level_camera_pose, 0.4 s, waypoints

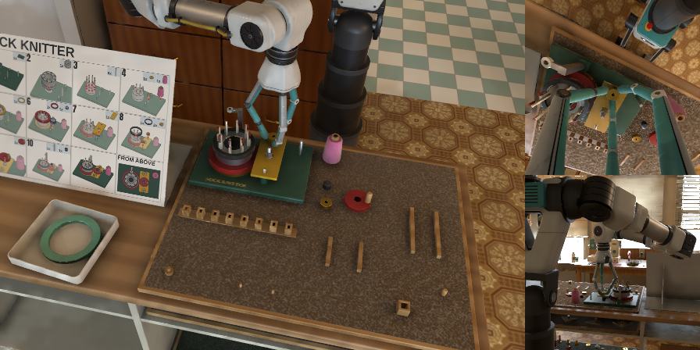R 52 713 798, -2 100 -1, 96 2 -28, 19, tips 0 -15 198, 15 8 199, -14 8 199. Base. Camera 1583, 3 72 69, 100 -4 0
R513678449498600499596502472019t500500500i500500500m500500500 B500500500

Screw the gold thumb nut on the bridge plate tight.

R513678450497600500600503507024t500497500i502500500m498501500
